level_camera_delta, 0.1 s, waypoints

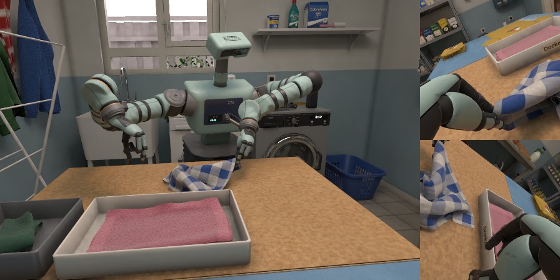R -209 219 674, 0 100 0, 87 0 -50, 20, tips 13 17 104, 13 63 106, 5 37 62. L 82 279 790, -38 90 -21, -19 15 97, 0, tips 12 -35 106, 14 -46 106, 5 -38 53. Base. Camera 1161, -1 25 97, 100 2 0

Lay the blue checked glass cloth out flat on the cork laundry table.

R500499500501501500499t500500500i500500499m500500499 L518491515504506491500t504470486i506529485m500500500 B500500500
